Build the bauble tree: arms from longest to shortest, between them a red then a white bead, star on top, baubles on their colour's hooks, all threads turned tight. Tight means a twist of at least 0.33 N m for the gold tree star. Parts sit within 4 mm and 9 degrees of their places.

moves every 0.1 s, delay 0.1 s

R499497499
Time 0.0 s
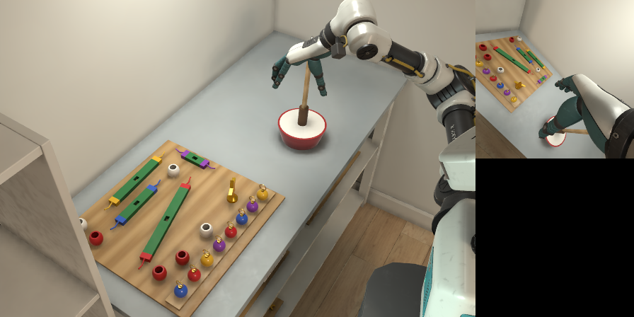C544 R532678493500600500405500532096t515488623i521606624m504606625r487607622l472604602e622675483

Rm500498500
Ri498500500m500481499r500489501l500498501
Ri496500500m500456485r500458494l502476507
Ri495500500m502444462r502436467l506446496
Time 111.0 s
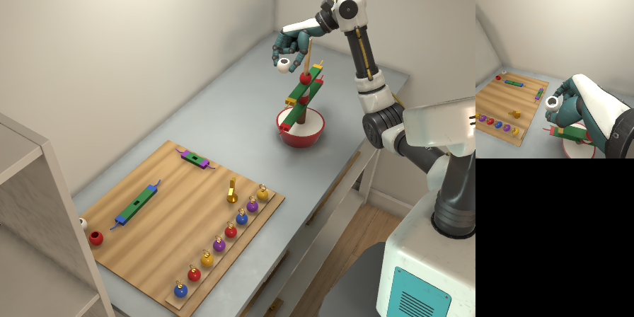C544 R529679528465583457421498561018t515523624i515569625m506545563r490543556l478542551e590696484

R532470540498514501500
R531473538498514502500t501518496
R527478533497513503500
R522484526497511503500
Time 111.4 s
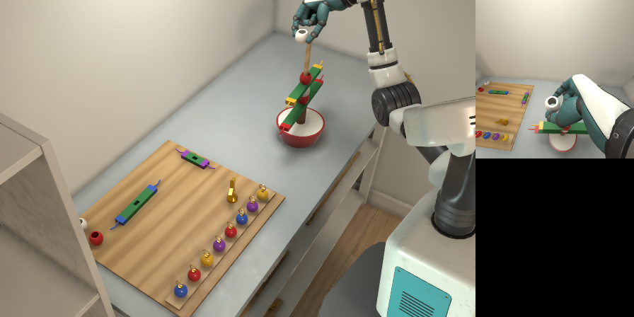C544 R541669544456581462434499575018t515523624i515569625m506545563r490543556l478542551e593682487

R514493516498507502500
R507503507499504501500
R502507501
R500504499
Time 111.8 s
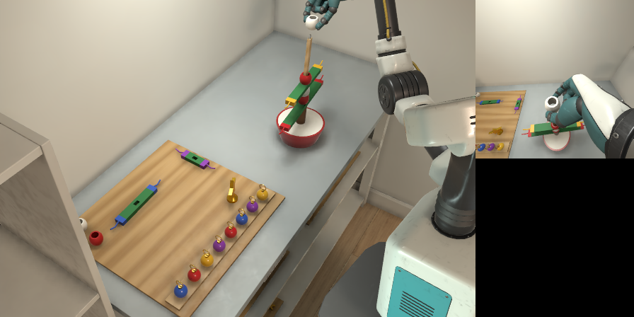C544 R546667551450579463441500581018t515523624i515569625m506545563r490543556l478542551e595680487

hold
hold
hold
hold
R499504498
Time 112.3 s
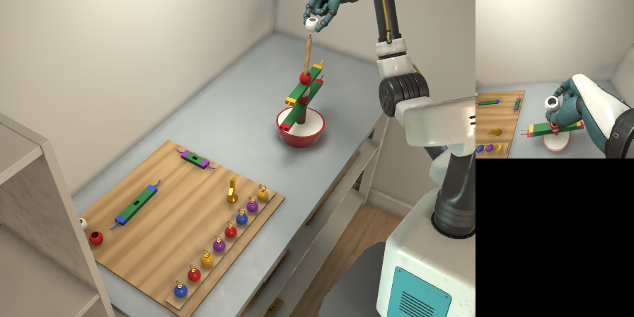C544 R546668551450579463441500581018t515523624i515569625m506545563r490543556l478542551e595681487

R498510498500500499500
R498513498
R499510498
R500507498
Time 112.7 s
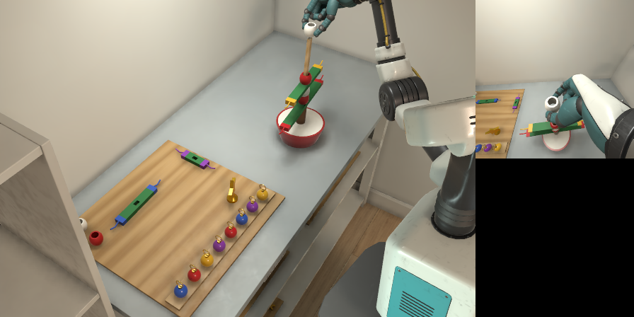C544 R545673551451579463441501581018t515523624i515569625m506545563r490543556l478542551e596684487

R501504498
R501503497
R501503498
R500503498
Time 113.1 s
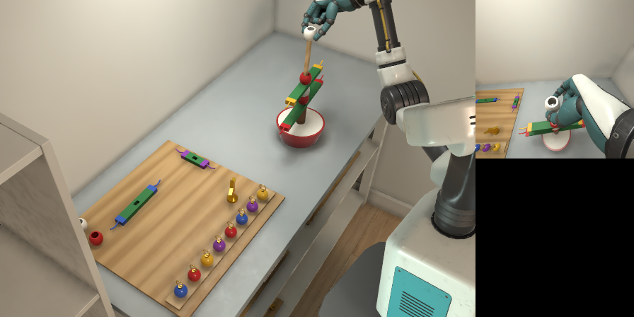C544 R546675551451579463441501581018t515523624i515569625m506545563r490543556l478542551e597687487

R500503498
hold
hold
R500498498
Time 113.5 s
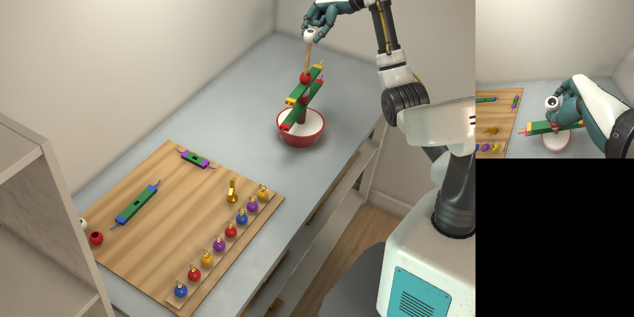C544 R546677551451579463441501581018t515523624i515569625m506545563r490543556l478542551e597688487

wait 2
R500505498t500515497i502486497
R500513498t500513497i502488497
R500524498t500511498i502490498
R500531498t501510498
R500536498t501509498i501491498
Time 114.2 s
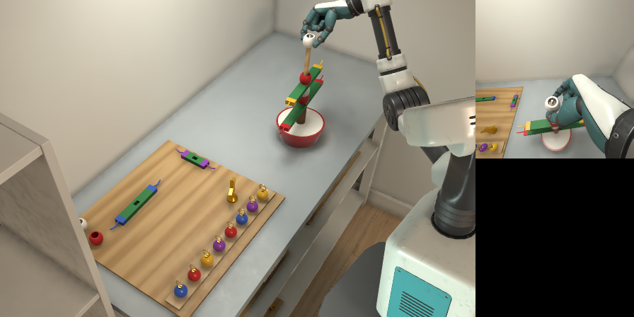C544 R545683551451579463441501581019t514523624i516569625m506545563r490543556l478542551e601695486

R501536499
R500534498i501492498
R500531498t502508498
R500523498
